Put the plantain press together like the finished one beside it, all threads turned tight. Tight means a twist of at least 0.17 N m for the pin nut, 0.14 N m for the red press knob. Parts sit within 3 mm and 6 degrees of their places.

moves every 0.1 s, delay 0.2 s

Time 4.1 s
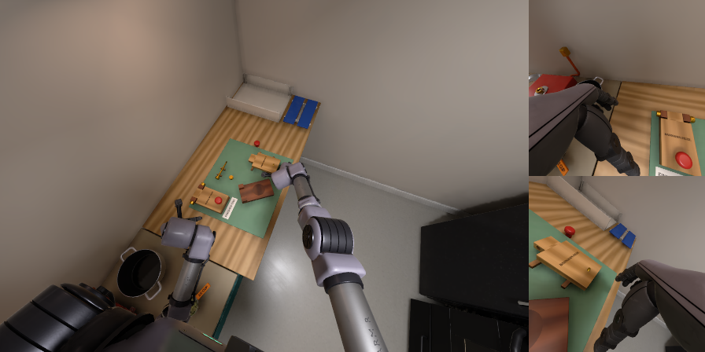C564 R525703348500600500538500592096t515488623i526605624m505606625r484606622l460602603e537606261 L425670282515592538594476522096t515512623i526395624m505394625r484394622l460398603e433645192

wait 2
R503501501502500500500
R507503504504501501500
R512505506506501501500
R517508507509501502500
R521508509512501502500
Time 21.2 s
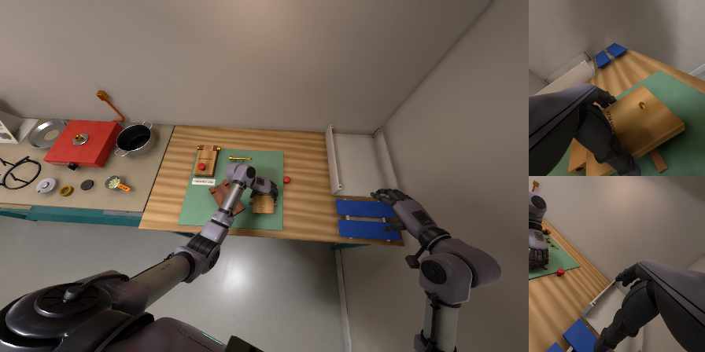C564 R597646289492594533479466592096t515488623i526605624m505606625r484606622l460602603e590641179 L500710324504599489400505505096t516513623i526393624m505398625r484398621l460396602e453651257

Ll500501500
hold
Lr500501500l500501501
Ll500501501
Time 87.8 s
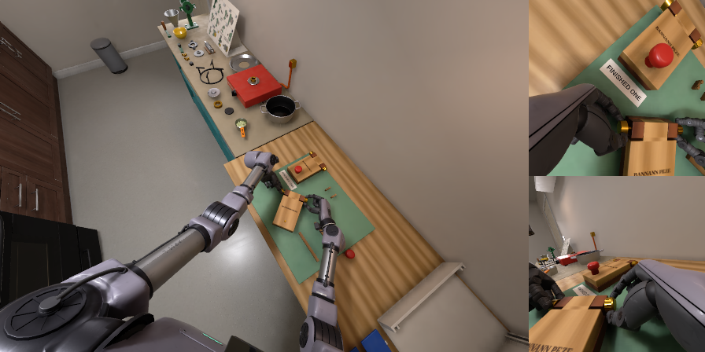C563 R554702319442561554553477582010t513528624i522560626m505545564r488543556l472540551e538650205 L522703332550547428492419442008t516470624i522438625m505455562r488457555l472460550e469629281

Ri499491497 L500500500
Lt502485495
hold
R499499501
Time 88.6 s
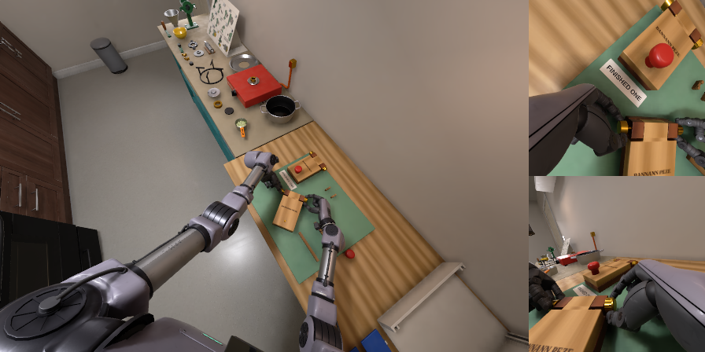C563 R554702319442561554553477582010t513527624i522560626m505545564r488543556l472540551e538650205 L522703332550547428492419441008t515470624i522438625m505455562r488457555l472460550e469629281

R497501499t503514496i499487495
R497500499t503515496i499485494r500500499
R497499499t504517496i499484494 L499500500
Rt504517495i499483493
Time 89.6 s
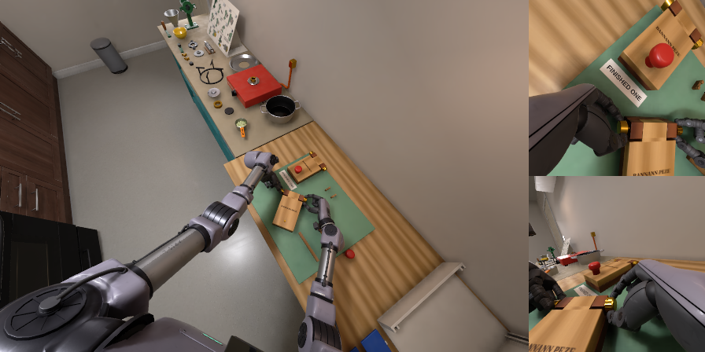C563 R553702319442561554553477582009t513528624i522560625m505545563r488543556l472540551e537650205 L522703332551547428492419441008t515470623i522438625m505455562r488457555l472460550e469629281

R498500502492500503500t502510498i499489496 L500499500511500496500t503484496i499516494
R498500503484500507500t501502500i500498500 L500499498523500491500
R499500503474500511500t500501500i500499500 L499499495533500486500
R500501504463499515500t501501500i500499500 L499498494542500482500
R501502506455500517500 L499498494547500480500t503483495
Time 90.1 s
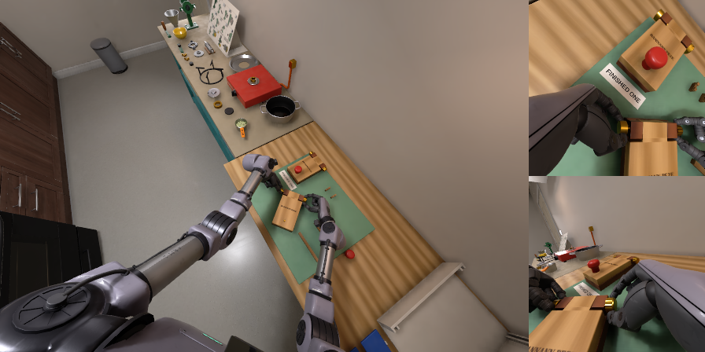C563 R553702319438564545553493584010t512528624i522561626m505545563r488543556l472540551e536649209 L522703333554557439486434426009t515470624i522438625m505455562r488457555l472460550e465640266

R502502506451500518500i500498499 L499499494547500480500
R502501505453500517500t502498499i500501499 L498500495541499483500t501491498i499508498
R502500504462500514500t502494499i500506499m500500501r500500501 L498500498530499488500t499500500i500501500
R502500502472500510500t504494500i501508500m500499505r500498505l500498504 L498501498520499492500t500501500i500499500
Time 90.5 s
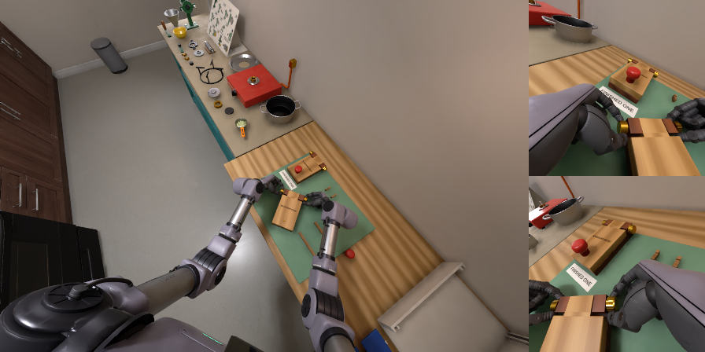C563 R553703320421561505547554570011t512527624i522561626m505545563r488543556l472540551e545639232 L522702332571567478475495403009t515470624i522438625m505455562r488457555l472460550e455649243

R501499499493499503500t504495500i501508499m500498507r500497506l501497505 L500500499504499497500
R501498497514499496500t502499501i500504500m500498508r500497507l501498506 L502501499489499502500t501500500i500499500
R498500493531499490500t500502500i500500501m500500506r500499506l500499505 L503500500475500508500t500501500i500499500
R498498494542500484500t499504501i500498501m500500504 L503500503464500514500t500503500i500497500
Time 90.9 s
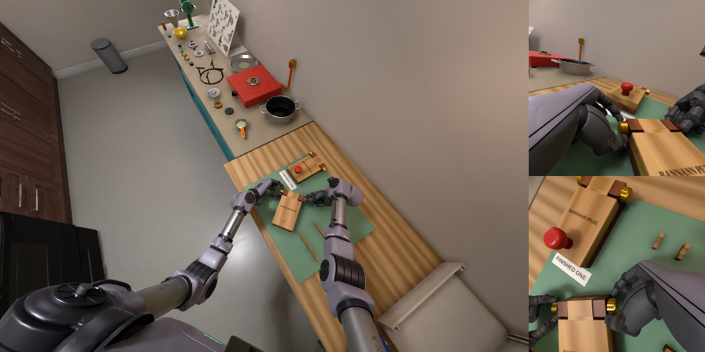C563 R553703320415552490539575553021t516521624i523570625m505543568r489540561l473538555e549635239 L522702332577563492477516404012t514472624i522436625m505455562r488457555l472460550e453650241

R498498494547500482500t499504500 L503500506456500518500t501504500
R495502492547500481500t498503500i500498500m500500502r500500501 L502502505451499521500t502502500i500499500m500501503r500501502l500501502
R494506493540501484500t497505500i499495500 L502502504454500520500t503496500i500504500m500501512r500503511l501502509
R497502497531502488500t500505500i500494500 L501500503462500517500t503497500i500503499m500501511r500503510
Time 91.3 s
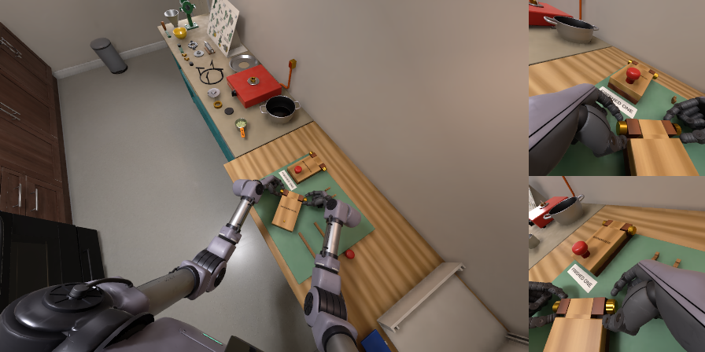C563 R554701320428565523549524583020t517521625i522569626m505543573r489540565l473537559e538648214 L523703332564564458479462410014t512473624i522434625m505455562r488457555l472460550e462644258

R500500499520501492500t501505500 L502499503474500511500t503491499i499509498m500500506r500501505l500501505
R500500499503501499500t501506500 L501499500497500502500t502493499i499507498m500499498r500499498l500500499
R500500500488500506500t501503499i500496499 L499499497518500493500t502494499m500500497r500500497
R500499502473500511500t501507498i499491497m500500498r500501499l500500499 L499499495535500486500t502492498i500505498m500500497r500499498l500500498
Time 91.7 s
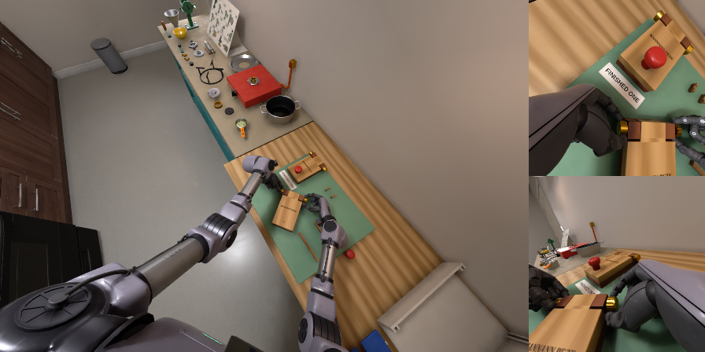C563 R553702319438563548551485585012t514527625i522563626m505543575r489540566l473537559e537649207 L522703332553550432491423437009t514471624i522437625m505457573r489460564l473462559e468634274

R502500505462500515500t502511497i499486495m500500497r500500497l500500497 L498498495545500482500t501490498i499507498m500500497r500499498l500499498
R502501505455501517500t502514496i499483494m500500497 L498499494548500480500i499508498
R503502505451500518500i499485495m500500498r500500498 L499500494547500481500t501491498
R502502504456500516500t501506499i499495499m500500501r500500501l500500501 L498500496539500484500t501497499i500504499m500500501
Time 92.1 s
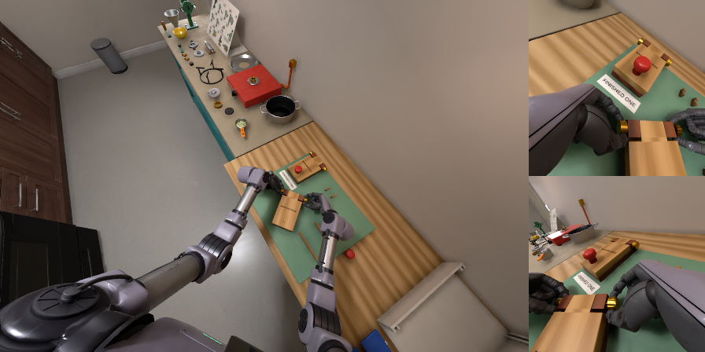C563 R553703319427565522550529582009t514529624i522561625m505543572r489540564l473538557e541645221 L522702332564566461479466408008t514470624i522437625m505456568r488459561l473462556e460647249

R502502502465499513500t501501500i500502501l500500502 L499501497528499488500t500501500i500500499r500501501l500501501
R501500500481499507500t501500500i500503500r500500502 L498501499515499493500t500501500
R500499499502500498500t501500500 L500500500498499500500t500502500i500500499
R498500497520500491500t501499500i500502500 L501501500484500506500i500499500
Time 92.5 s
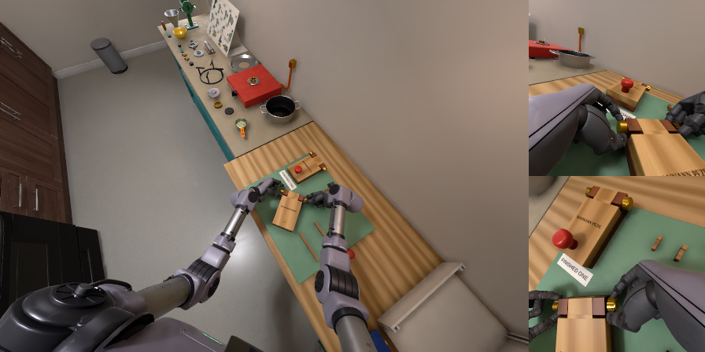C563 R553703320414549489537577552011t513527624i522561626m505543573r489540564l473537558e552631243 L522702332578562493477517404010t515471624i522435625m505456569r489459561l473462555e452650240

R497499495535500486500t500498500i500503500 L502500502471500511500t500502500i500498501
R497499495544500483500t499497499i500503500 L502500505461500516500
R497499494547500482500t500497499 L502500506454500519500t501504500
R498499496546500482500t502502500i500498500m500500501r500500501l500500501 L502501506452500521500t502502500m500500505r500500505l500500504
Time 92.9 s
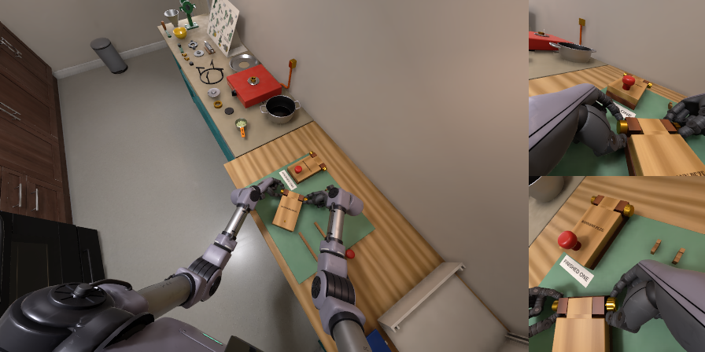C563 R553703319422562507546550573014t513526624i522565626m505543573r489540565l473537558e542644223 L522703332571566475477489403012t513472624i522434625m505456569r489460561l473462556e458648248

R499499497537501486500t502504501i500496500 L502500505458500519500t502501501i500504500
R499500497528501490500t502504501m500500501 L501500504465500516500t502498500i500503499l500500503
R500500499513501495500t502504500 L500500501483500508500t502491499i499508498m500500499r500500499l500500499
R501499501495501502500i500497499 L499499499507500498500t501493499i499506498m500500497r500500497l500500497
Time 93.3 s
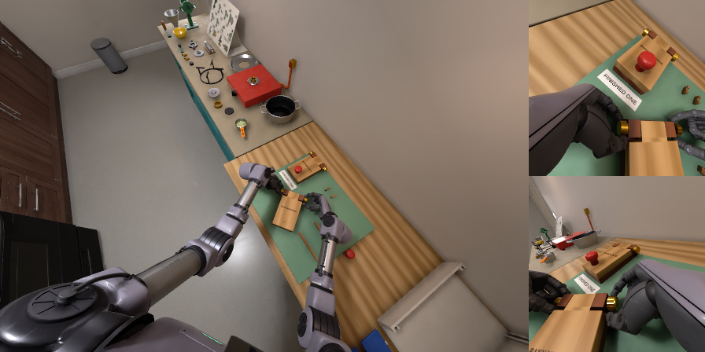C563 R553703319436564543551493586012t514527624i522564626m505543574r489540566l473537559e537649207 L522703332555555437488430429012t514473624i522435626m505456573r489460566l473462559e467635273

R500499501481500508500t501509498i499491497m500500498r500500498l500500499 L498500495526500490500t501493499i500505499
R501499503469500513500t502514496i499486495m500500497r500500497l500500497 L498499495540500484500t501491498i499506498m500500497r500500497l500500498
R502500504459500516500t503517495i499483494m500500497 L498499494547500481500t501490498i499507498m500500497r500500497l500500498
R503501505452500518500m500500497r500500497 L498499493548500480500t501489497i499509497m500500497
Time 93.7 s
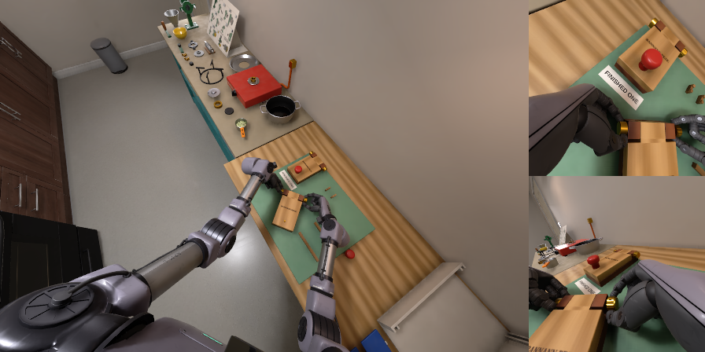C563 R553703319433565537551504586009t514529624i522562625m505543573r489540565l473538559e537648212 L522703332558560444484441421010t515472624i522438625m505456571r489460563l473462557e463643260

R503502505453500518500t502511497i499490496r500500499 L498500495543500482500t500493498i499506498m500500499
R503501504460500515500t501502499i500498499m500500501r500500501l500500501 L498501497535499486500t500499500i500502500m500500501r500500501l500500501
R501501502470500511500t501500500i500502500 L498501498524499490500t500501500i500499500m500500502r500500502
R501500500489499503500t501500500 L499501499509499496500t500501500
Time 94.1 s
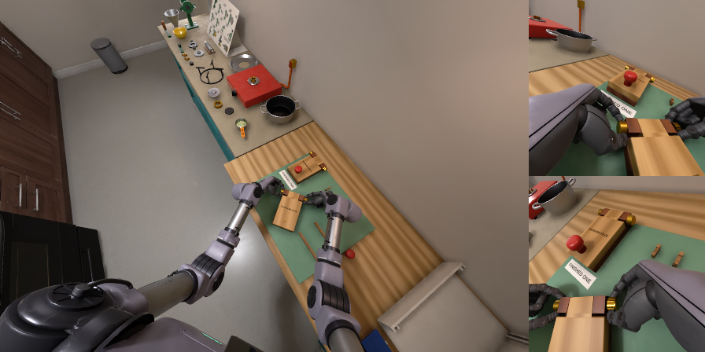C563 R553703320417556498542565563009t513528624i522560624m505543570r489540562l473537556e549637236 L523702332574565484476504403009t515471624i522437625m505456568r489460561l473462555e454649241

R500498499510499495500t501500500i500502500 L500500501493500502500t500502500
R498500495527500489500t501499500 L502500501479500508500i500499500
R497499495539500485500t500498500i500503500 L502500503467500513500t500503500
R498499495546500482500t500497500 L503499505457500518500i500499500
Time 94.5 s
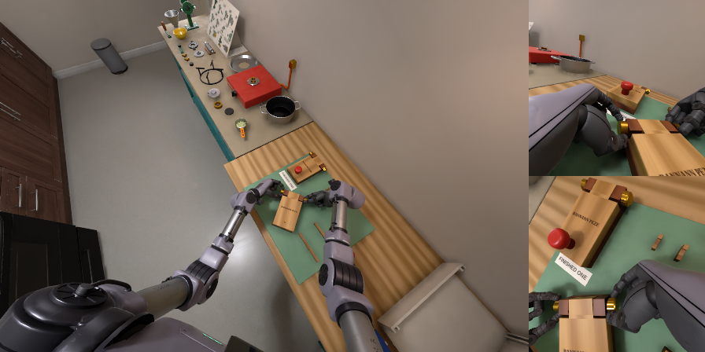C563 R553703319416554494540570559012t513527624i522563625m505543571r489540564l473538557e547638234 L522703331576564488476510403011t515472624i522436625m505456570r489460562l473462556e455649242

R497499495547500482500 L502500506452500520500t501504501
R498499496543501483500t502503500i500499501m500500503r500500502l500500502 L502500506453500520500t501502501i500501501m500500504r500500504l500500503
R498500496534501487500t503505501i500498501 L501500505460500517500i500503501
R499501497523501491500i500497501r500500502 L501500503470500513500
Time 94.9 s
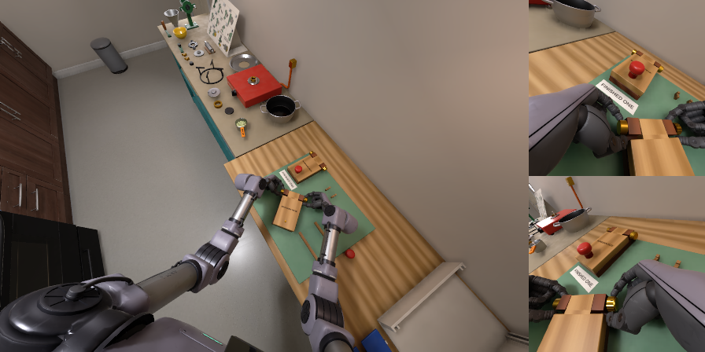C563 R553702319431566531550512586015t513525624i522566625m505543572r489540564l473538557e537648211 L523703332561561449482449416014t513474624i522435625m505456570r489460563l473462556e464641263

R500500500506501498500t502500500i500499500 L501499501494500504500t502494499i500504498r500501500
R500500501490501505500t501507498i499492498m500500499r500500499 L500499498515500495500t501488498i499508497m500500498r500500497l500500498
R500499502476500511500t502514496i499486495m500500497r500500497l500500497 L498501493532501487500t501487497i499508497m500500497
R501500504464500514500t503517495i499484494 L498499494544501482500t501490498m500500497r500500497l500500497
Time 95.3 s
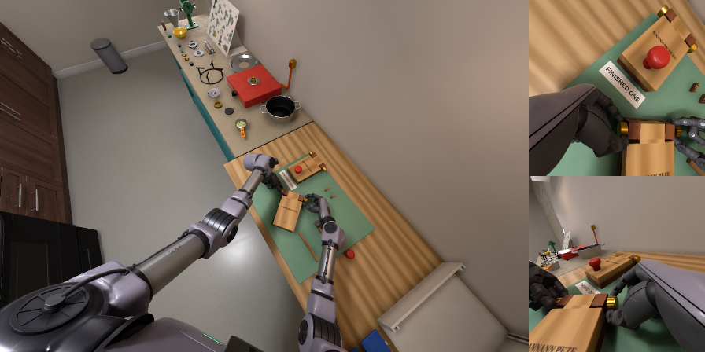C563 R553702319438563546551489585011t514527625i522564626m505543574r489540566l473538559e537649208 L523702333554553434490427433011t515473624i522438625m505456574r489460566l473462559e467637270

R503500505456500517500t503516495i499483493m500500497r500500497 L498499494549500480500t501489498i499508498m500500497r500500497
R503502505452500518500t504518495i499483494m500500497r500500497l500500498 L498500494547499481500t501488497i499509497m500500497l500500498
R503501505455500517500m500500497l500500498 L498501495540499484500i499511497m500500497r500499497l500499498
R502501503463500513500i499485495m500500497r500500497l500500498 L498502497531499487500t501487497i499512496m500500497
